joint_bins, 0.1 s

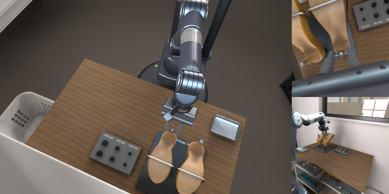R joints -6 26 53 -5 81 14, 602 37 211, 34 -5 -94, -15 -99 0, 31. Torso joints 273. Base. Camera 891 -4 978, -45 -10 -89, -25 97 2

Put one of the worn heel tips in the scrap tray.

128 128 128 128 128 128 71 128 128 128 128
